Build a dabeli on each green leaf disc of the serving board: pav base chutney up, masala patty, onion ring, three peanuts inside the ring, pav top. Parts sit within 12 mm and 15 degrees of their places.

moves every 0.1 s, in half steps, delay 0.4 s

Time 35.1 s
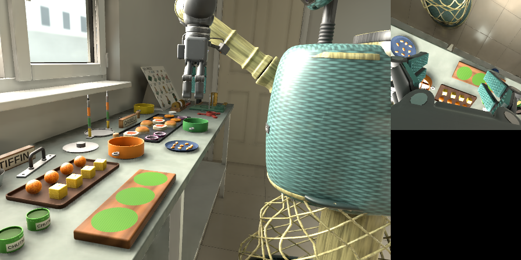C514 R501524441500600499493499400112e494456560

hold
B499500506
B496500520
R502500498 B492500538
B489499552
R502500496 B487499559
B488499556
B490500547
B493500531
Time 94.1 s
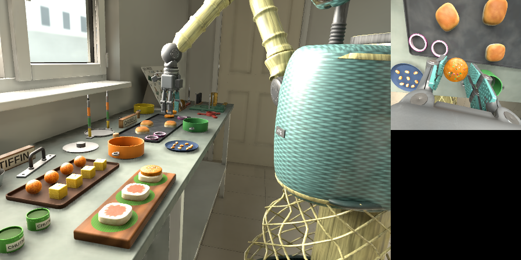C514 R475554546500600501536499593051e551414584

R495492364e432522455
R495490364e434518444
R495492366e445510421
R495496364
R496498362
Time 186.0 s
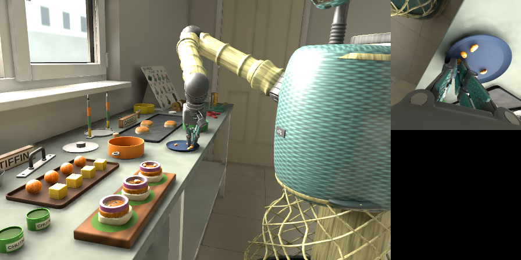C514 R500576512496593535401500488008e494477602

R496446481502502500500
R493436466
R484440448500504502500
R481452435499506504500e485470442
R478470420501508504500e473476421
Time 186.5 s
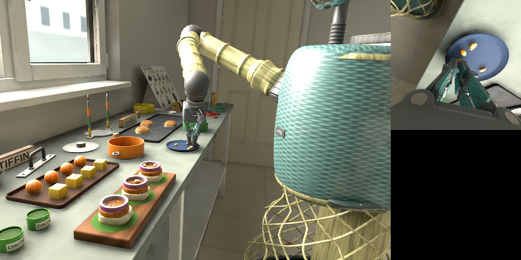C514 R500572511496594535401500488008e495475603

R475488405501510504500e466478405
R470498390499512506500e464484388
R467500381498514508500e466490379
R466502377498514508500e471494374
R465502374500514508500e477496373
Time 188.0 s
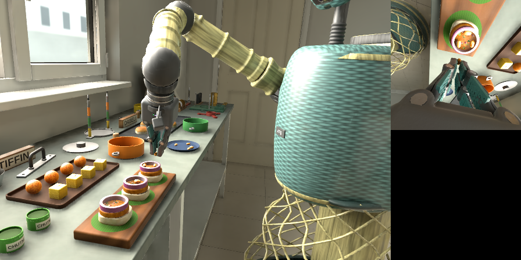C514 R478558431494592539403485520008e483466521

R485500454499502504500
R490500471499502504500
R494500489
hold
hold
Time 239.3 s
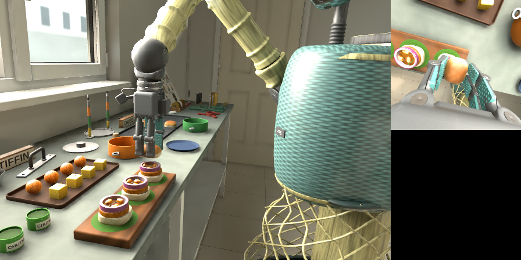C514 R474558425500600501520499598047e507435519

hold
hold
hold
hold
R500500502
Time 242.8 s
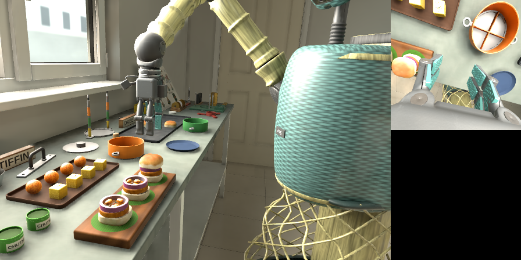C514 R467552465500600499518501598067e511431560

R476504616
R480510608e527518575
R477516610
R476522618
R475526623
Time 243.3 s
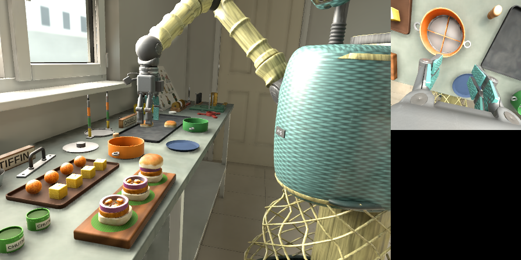C514 R461552499500600499517501599067e518436589

R475526623502498500500
R477524622
R477524622
R475524623
R475524623
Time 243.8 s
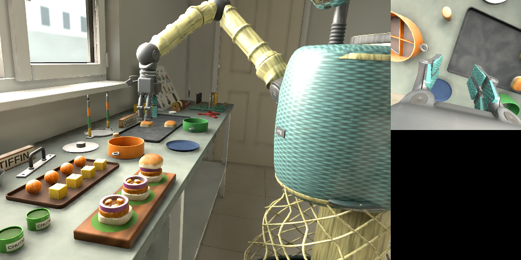C514 R456557527500600499517501599067e525442607

R477522614
R481520602
R483516584
R484512566502498500500
R490508547
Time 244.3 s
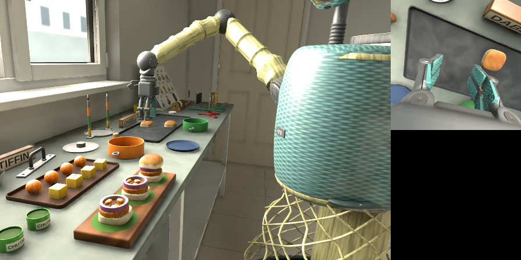C514 R449564560500600499516501599067e534455628

R494504531
R497500514
hold
hold
hold
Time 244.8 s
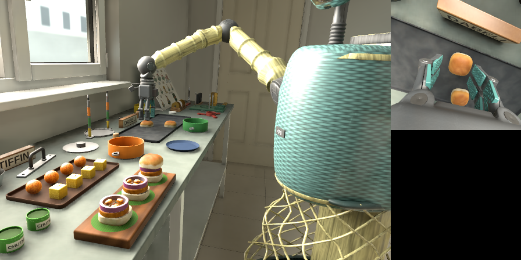C514 R445569582500600499515501599067e540464638

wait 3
R500498498
hold
R500498498
hold
hold
R500514498
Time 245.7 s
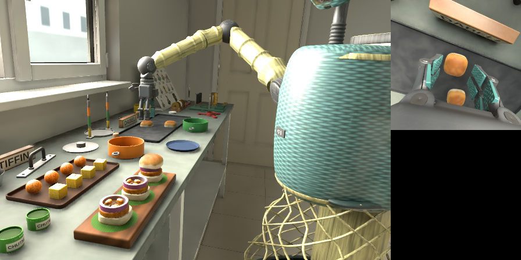C514 R445569583500600500515500599067e540464638

R501528496
R500534498
R500528500
R502516498
R502508498
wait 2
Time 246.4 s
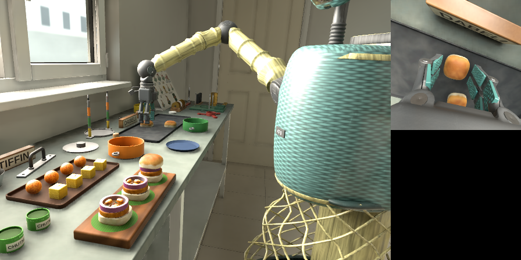C514 R445575582500600500515500599067e538466638

R500500498500500500478
hold
hold
R500498500
hold
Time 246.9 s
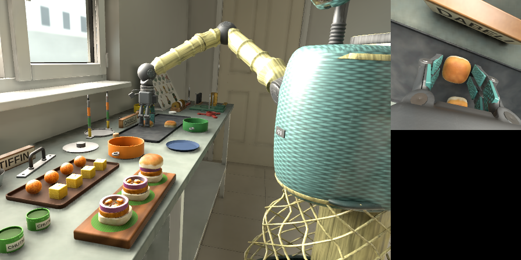C514 R445577582500600500515500599067e538466638

hold
hold
hold
R501482496
R502462492
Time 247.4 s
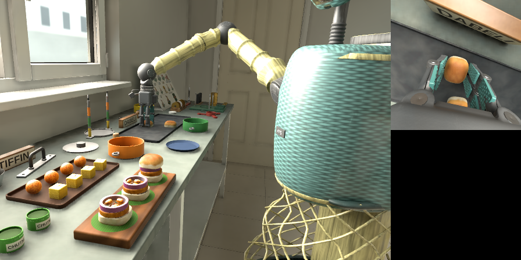C514 R445577582500600500515500599048e538466638

R504442478
R506432462
R508438442
R509452426
R513468407500502500500
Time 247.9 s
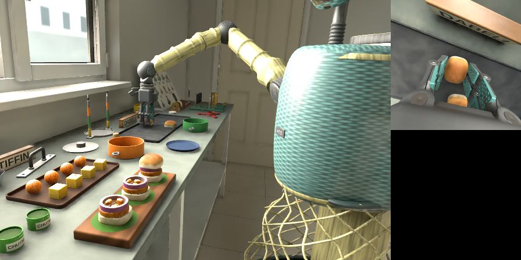C514 R445571581500600499515500599047e540463637

R514478391
R517482379
R518482371
R519482369
R517482369
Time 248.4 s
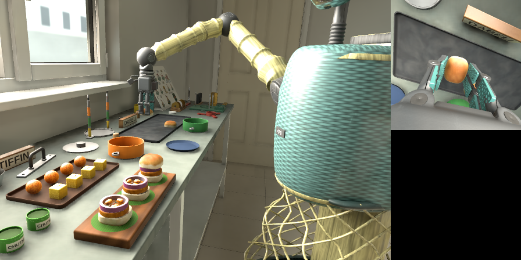C514 R448558562500600500516500599047e535452626

R519482369500502500500
R519482369
R519484369
R516486371
R516492371e467476401
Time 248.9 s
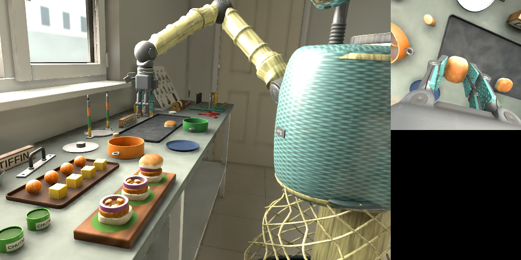C514 R452553528500600501516499599047e524440604

R517498369e468480395
R517500367e468488395
R517500367498502500500e470492396
R517500369e475496395
R519500369e479500394
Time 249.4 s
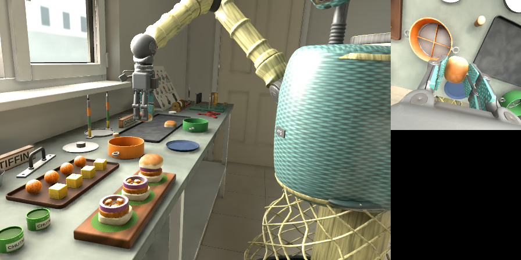C514 R457550493500600501517499599047e515433576

R519502367e481504392
R517504367e483508392
R515504368e487512393
R517504369
R516502371498502502500
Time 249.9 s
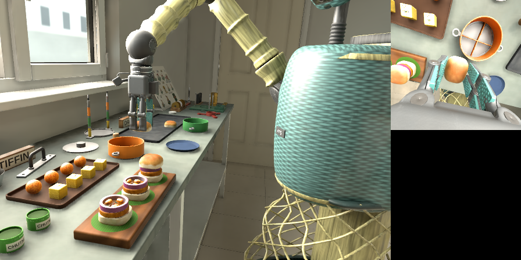C514 R462550461500600501518499598047e509432552

R516504375
R515510389
R512518404
R508524422
R507528436e476542458
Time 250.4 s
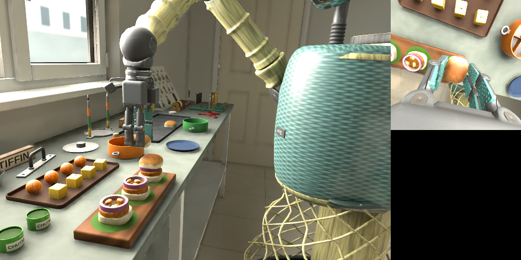C514 R467551426500600501519499598047e506435522

R505522454e474538476
R502516472498500500500e487522483
R501506486
hold
hold
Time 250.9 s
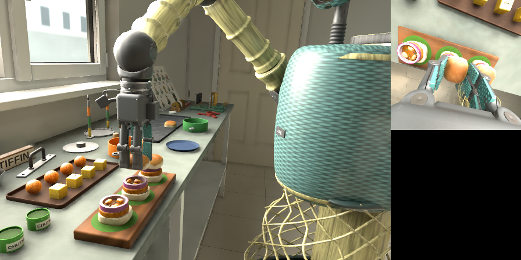C514 R470557400500600501519499598047e502446501

hold
hold
hold
hold
R502500502
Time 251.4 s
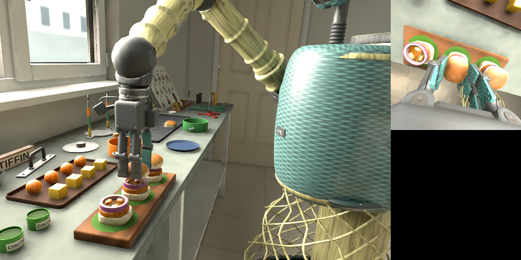C514 R470558397500600500519500598047e502447500

R502500502
hold
hold
R500508500
R500514502
R500516500
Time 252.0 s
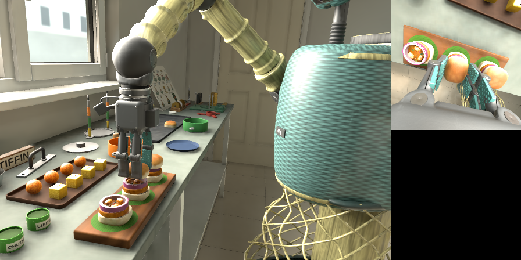C514 R470558398500600500519500598047e502447500

R500512500
R502508500
R502506500500500500520
R500502500
hold
hold
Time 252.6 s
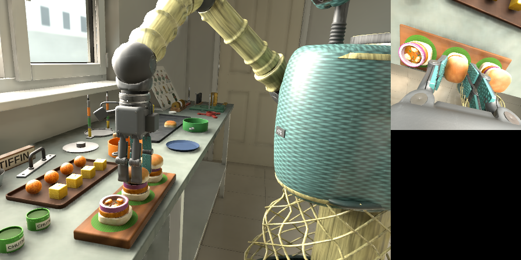C514 R470561398500600500519500598047e501448499

hold
hold
R500482500
R500462502
R501452515500502500500
R502456529500506500500
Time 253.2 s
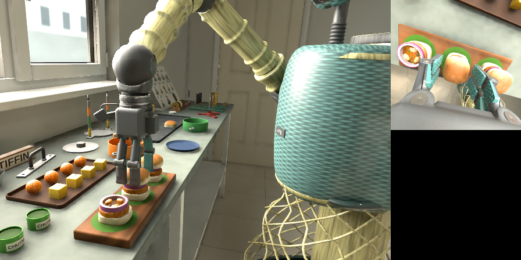C514 R470562398500600500519500598067e501449499

R500470549500508500500
R499484565500512500500
R500494590500516500500
R502498611500520500500e518460581
R501498625500524500500e525458589
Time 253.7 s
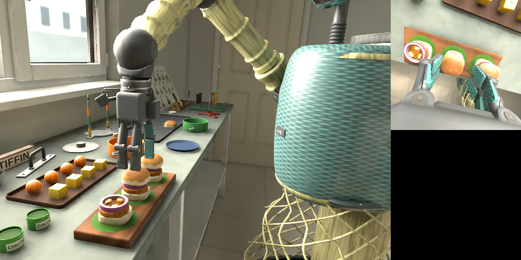C514 R471553401500600500521500598067e503444504

R502498631500526498500e526462593
R501500633502528498500e527464595
R499500635502530500500e532468594
R501498633502530500500e536470593
R501498633502530498500e540474592
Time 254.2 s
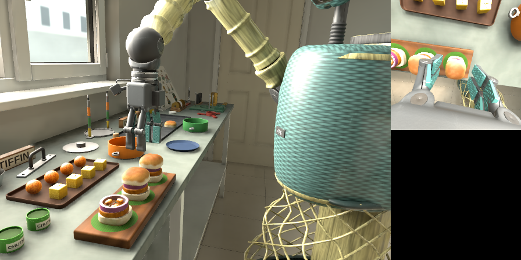C514 R471551427499600499536501593067e507434524

R499500635502530498500
R499500635502532500500
R500498631502532500500
R502500627502530500500
R500510627502530500500
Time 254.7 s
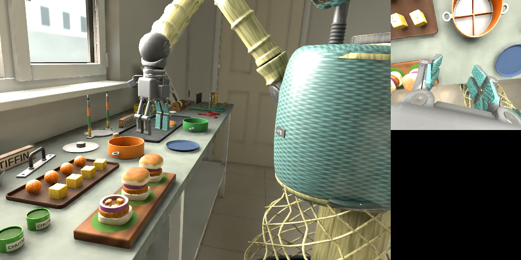C514 R471552463500600499560501580067e516426551

R500518629502530498500
R500520629502530498500
R498520630502530500500
R499522633504532501500
R499522635504530501500
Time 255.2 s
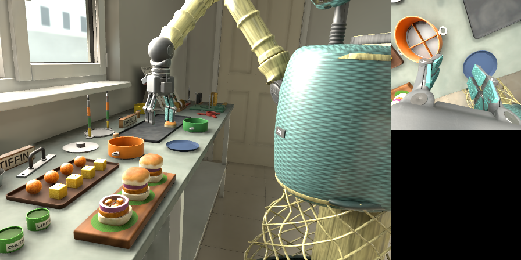C514 R472553501500600499582501557067e531423579

R499522633502530500500e546504554
R499520633502530500500
R499520635504528501500
R499520633504526501500
R499520626504524501500
